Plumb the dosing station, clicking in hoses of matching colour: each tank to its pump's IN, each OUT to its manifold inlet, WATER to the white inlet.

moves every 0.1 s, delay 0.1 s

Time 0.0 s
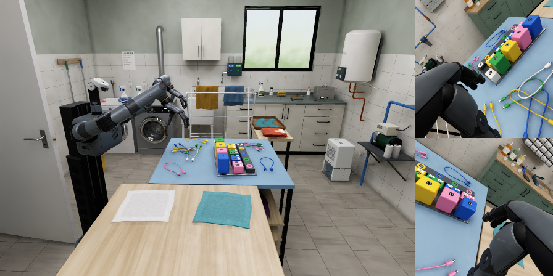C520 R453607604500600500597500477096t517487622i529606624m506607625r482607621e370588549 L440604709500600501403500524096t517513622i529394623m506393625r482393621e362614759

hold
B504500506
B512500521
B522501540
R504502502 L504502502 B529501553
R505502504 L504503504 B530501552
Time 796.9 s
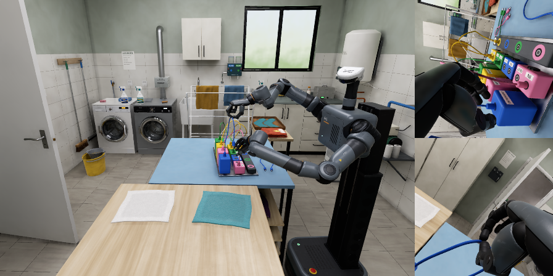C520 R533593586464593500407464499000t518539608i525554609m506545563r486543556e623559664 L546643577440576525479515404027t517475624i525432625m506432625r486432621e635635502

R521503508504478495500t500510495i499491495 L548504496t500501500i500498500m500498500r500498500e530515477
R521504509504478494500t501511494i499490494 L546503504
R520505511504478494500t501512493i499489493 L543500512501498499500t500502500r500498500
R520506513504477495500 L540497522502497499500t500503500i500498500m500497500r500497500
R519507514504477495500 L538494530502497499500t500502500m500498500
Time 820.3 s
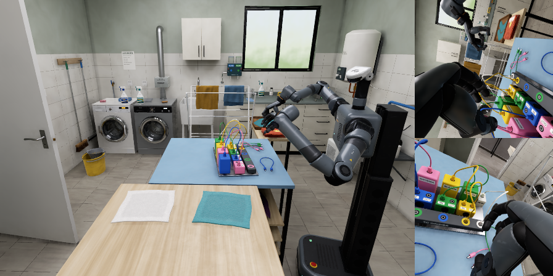C520 R607619665500599490408504538026t517517608i527575610m506544574r487540566e707569712 L581608577446576536471524407036t517480624i526427625m506427624r485427621e643631492

R478552472504510500500t500504500i500495500m500500501r500501500
R479552475504509500500t500504500i500495500r500500501
R481550479504508499500m500500501r500500501
R485546485503507500500t500502500e463519482
R489541490502505500500t500503500
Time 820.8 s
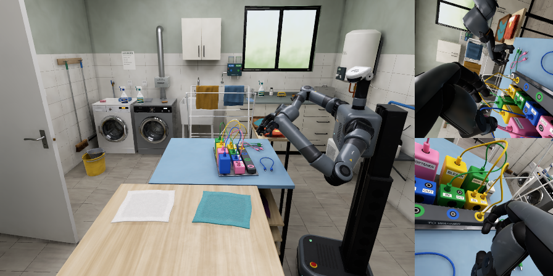C520 R596647651500600498416501554017t518523607i526568609m506544575r487540567e679578704 L581608577446576536472524407036t517480624i526427625m506427624r485427621e643631492

R494539497501503500500t500501500i500497500m500500499r500500499
R497538502t500504499i499494498m500500497r500500497
R499532504t500501500i500499500m500500499r500500499
R500523504i500503501m500500501r500500501
R500512503e498504498
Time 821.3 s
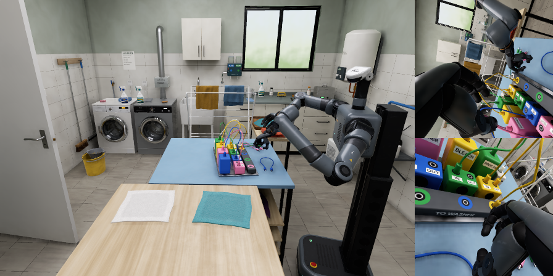C520 R592668649501600500419500558011t518526607i525563608m506544573r487540565e670588700 L581608577446576536471524407036t517480624i526427625m506427624r485427621e643631492

hold
hold
hold
R499514490500498500500
R497528480500496500500
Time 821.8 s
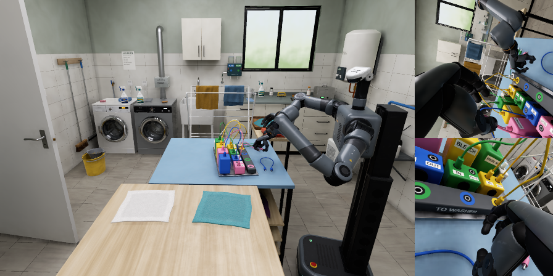C520 R592671650500600500419500558014t518526607i526567609m506544575r487540567e670589700 L581608577446576536471524407036t517480624i526427625m506427624r485427621e643631492

R497532482500496500500
R498528490
R500523497e494511494
R502517500
R501509501
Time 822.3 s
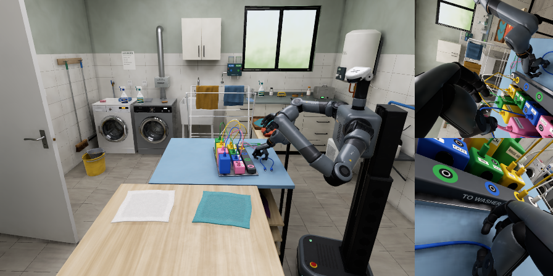C520 R591686643501600500416500554014t518526607i526567609m506544575r487540567e664598695 L581608577446576536472524407036t517480624i526427625m506427624r485427621e643631492

hold
hold
hold
Rt500502501i500498501
Rt500505501i500496501
Ri500495500
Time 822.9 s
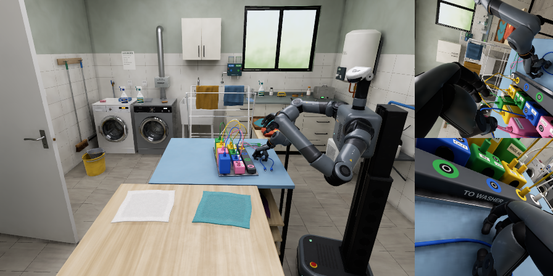C520 R591687643499600500416499554012t518527607i526566609m506544575r487540567e664599694 L581608577446576536471524407036t517480624i526427625m506427624r485427621e643631492

Ri500495500
Ri500495500 L499500500
Rt500501500i500496500
Rt500501500i500496500
Rt500502500i500496500
